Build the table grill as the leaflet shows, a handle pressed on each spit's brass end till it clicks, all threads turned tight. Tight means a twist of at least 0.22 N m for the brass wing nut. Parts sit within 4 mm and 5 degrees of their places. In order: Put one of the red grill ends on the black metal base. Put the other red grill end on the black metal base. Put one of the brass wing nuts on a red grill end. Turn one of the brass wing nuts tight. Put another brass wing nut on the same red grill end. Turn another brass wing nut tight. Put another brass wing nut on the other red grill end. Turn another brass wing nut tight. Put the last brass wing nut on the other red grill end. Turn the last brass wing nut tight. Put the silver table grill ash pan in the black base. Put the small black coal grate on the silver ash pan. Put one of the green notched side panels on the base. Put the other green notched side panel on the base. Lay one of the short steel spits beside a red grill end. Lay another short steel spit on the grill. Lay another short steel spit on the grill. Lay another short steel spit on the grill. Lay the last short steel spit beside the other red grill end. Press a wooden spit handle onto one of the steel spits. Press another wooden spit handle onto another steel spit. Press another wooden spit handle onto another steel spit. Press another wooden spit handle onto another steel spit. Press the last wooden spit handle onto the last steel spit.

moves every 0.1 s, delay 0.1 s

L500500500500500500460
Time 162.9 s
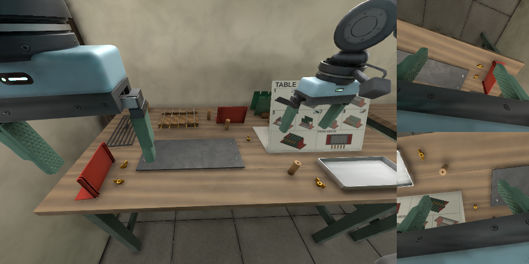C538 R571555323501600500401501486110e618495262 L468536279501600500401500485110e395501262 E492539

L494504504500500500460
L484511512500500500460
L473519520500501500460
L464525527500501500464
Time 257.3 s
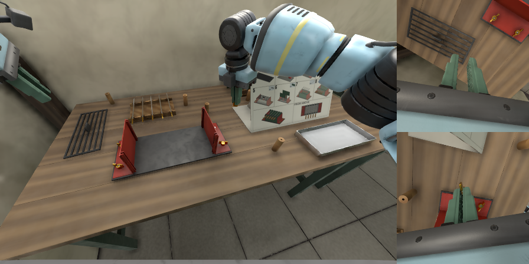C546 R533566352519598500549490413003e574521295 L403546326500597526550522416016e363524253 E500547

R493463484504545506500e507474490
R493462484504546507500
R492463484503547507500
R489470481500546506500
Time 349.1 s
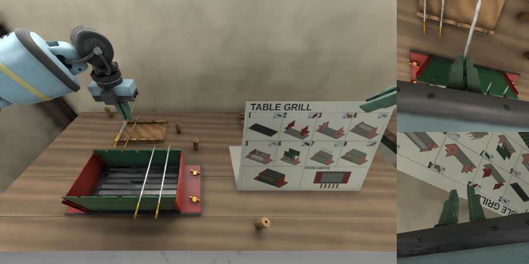C546 R593543313500588547424530443016e642532239 L441574334500600502600500501004e384535283 E500547

L515500444
L515508444
L514515446
L513520449e491506492
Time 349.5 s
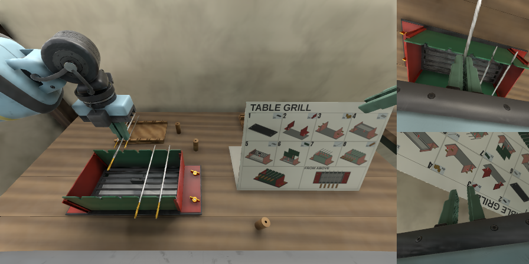C546 R593544313500588547424530443016e642532239 L447576310500600501600500501004e378537277 E500547

L512522455499501500500e494506495
L509518466e496505497
L507512477
L504507489
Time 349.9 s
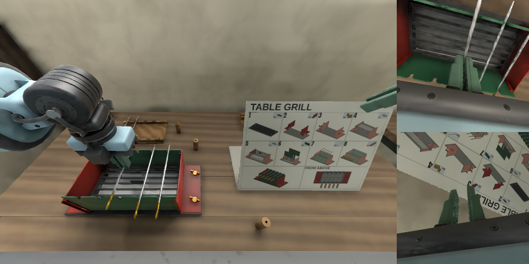C546 R593543313500588547424530443016e642532239 L451583294500600501600500501004e376538276 E500547

L501503497
hold
L500500500
L500501500
L500507501
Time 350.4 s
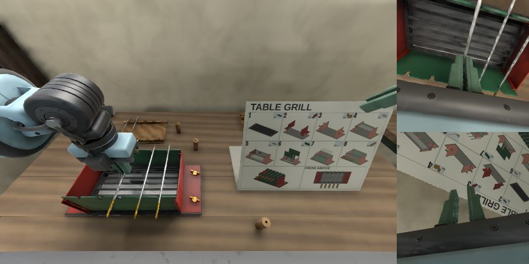C546 R593543313500588547424530443016e642532239 L451584293500600500600500500004e376539276 E500547

L499514501
L499516501
L500514500
L500509500
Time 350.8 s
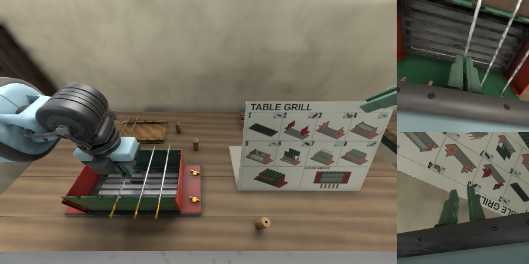C546 R593543313500588547424530443016e642532239 L451589294500600500600500500004e376542275 E500547

L500505500500500500511
hold
hold
hold
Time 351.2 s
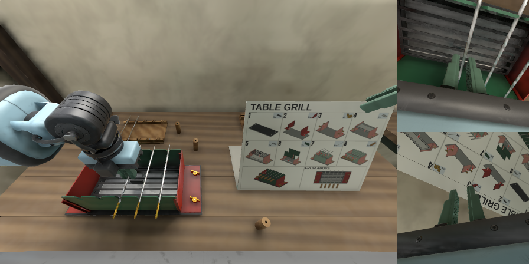C546 R593543313500588547424530443016e642532239 L451591294500600500600500500015e376543275 E500547

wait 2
L500486500
L499472503
L496465515
L492467529499500500507
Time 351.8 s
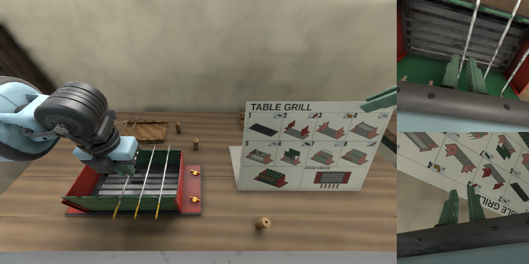C546 R593543313500588547424530443016e642532239 L450583295500600501600500500015e376538276 E500547

L485479543e501491501
L479494553e502497502
L475504557e502503503
L475510556e507505507
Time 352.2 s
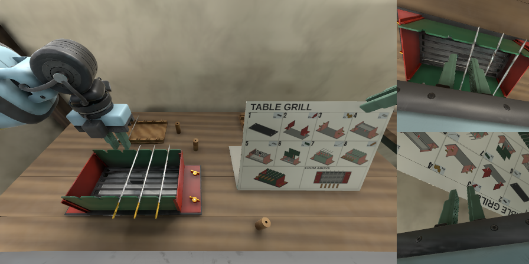C546 R593543313500588547424530443016e642532240 L443576315500600499600500500022e378536277 E500547

L475517554501499500500
L476523554
L476530552
L478531550
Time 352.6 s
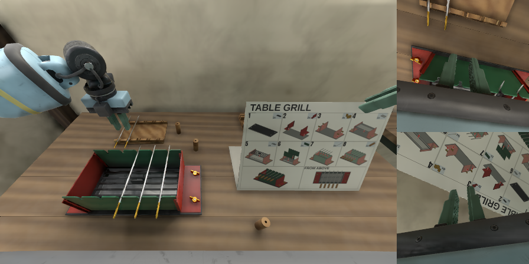C546 R593544313500588547424530443016e642532239 L433584338501600500600499501022e382541282 E500547

L479531547
L480529543
L484522534501499500500
L489516523
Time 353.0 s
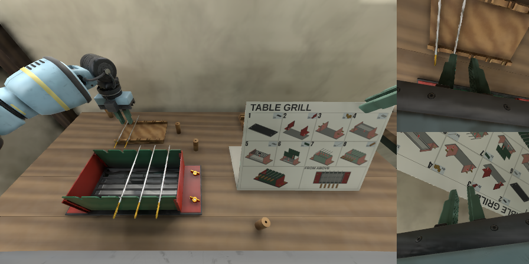C546 R593543313500588547424530443016e642532239 L424596358501600500600499502022e391545288 E500547

L495509512
hold
hold
hold
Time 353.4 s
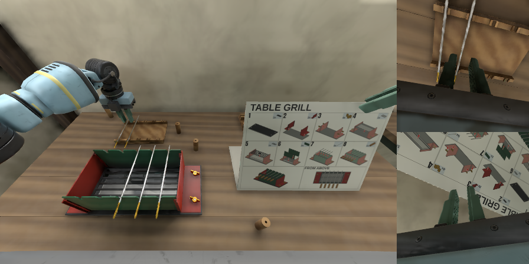C546 R593543313500588547424530443016e642532239 L422599362501600500600499502022e394546290 E500547

L500510500
L500519501
L500527501
L500528501500501500500
